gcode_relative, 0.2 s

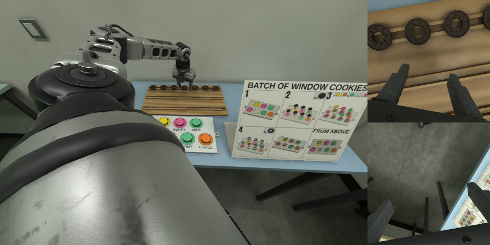R 305 -153 400, 0 0 -100, 0 100 0, 110. L 428 584 66, 16 10 -98, 55 -84 0, 58. Base. Head 57 50. Camera 82 65 499, 35 54 -77, 84 -54 0

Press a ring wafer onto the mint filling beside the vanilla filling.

T2 G91 G1 X18.0 Y30.3 Z-1.8 A-0.4 B0.0 C7.9 S57.5
